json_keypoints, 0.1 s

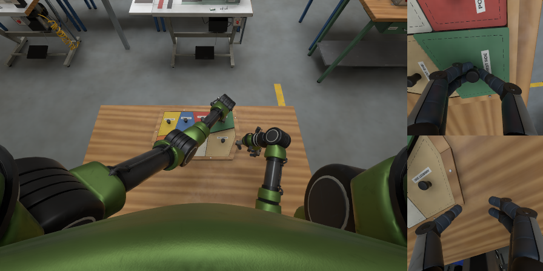R 366 -221 977, 0 0 -100, -41 -91 0, 48, tips 0 -33 146, 12 32 146, -12 32 147. L 599 -117 902, -6 4 -100, 95 -30 -7, 8, tips 0 12 145, 12 -12 147, -12 -13 146. Base. Head 0 66. Camera 93 -1 1781, 41 0 -91, 0 -100 0
{"right": {"points": [366.2, -220.3, 1097.1, 380.1, -189.9, 977.0, 352.2, -251.8, 977.2], "thumb": [0.0, -32.8, 145.6], "index": [11.5, 32.4, 146.2], "middle": [-11.5, 31.9, 146.5]}, "left": {"points": [606.1, -121.4, 1021.9, 612.3, -120.7, 901.3, 586.2, -112.4, 903.2], "thumb": [0.0, 11.9, 145.0], "index": [11.5, -12.0, 146.8], "middle": [-11.5, -13.4, 146.2]}, "base": [0.0, 0.0, 0.000], "head": [0.001, 1.151]}

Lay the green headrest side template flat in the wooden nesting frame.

{"right": {"points": [366.0, -220.1, 1097.1, 380.2, -189.5, 977.0, 352.0, -252.0, 977.3], "thumb": [0.0, -33.3, 145.6], "index": [11.5, 32.9, 146.1], "middle": [-11.5, 33.0, 146.3]}, "left": {"points": [605.2, -120.4, 1013.9, 607.8, -118.5, 893.5, 588.8, -112.5, 894.9], "thumb": [0.0, 3.7, 141.9], "index": [11.5, -3.7, 143.9], "middle": [-11.5, -5.7, 143.5]}, "base": [-0.1, 0.0, 0.000], "head": [0.004, 1.152]}
